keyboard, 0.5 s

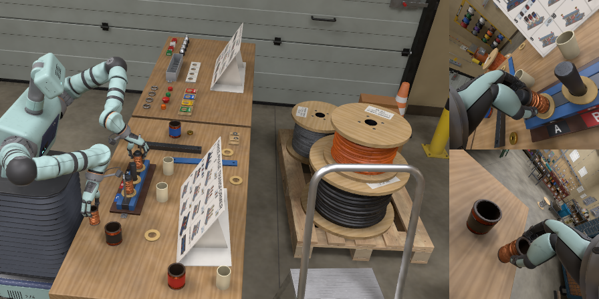R -408 1177 1243, 0 100 0, -33 -1 -94, 32, tips 13 15 104, 18 60 105, 4 59 105. L -292 1160 1566, 0 100 1, -98 0 -19, 32, tips 12 -15 104, 18 -60 106, 3 -59 105. Base. Camera 2085, 3 58 82, 100 -6 0

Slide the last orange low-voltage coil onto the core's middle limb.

R> x15 L> f1 z7 thumb -4 18 3 index 1 -13 2 middle -1 -9 2
